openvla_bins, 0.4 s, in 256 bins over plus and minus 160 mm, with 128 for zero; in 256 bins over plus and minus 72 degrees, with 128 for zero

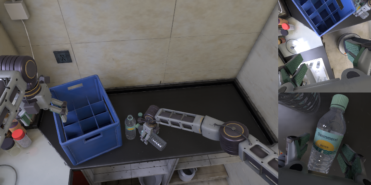R 67 270 1177, -2 67 74, 69 -53 50, 90. L -324 92 669, -1 67 75, 99 -9 9, 112. Camera 1088, 1 -67 -75

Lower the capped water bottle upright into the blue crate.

128 131 131 128 128 128 205 128 128 128 128 128 128 255
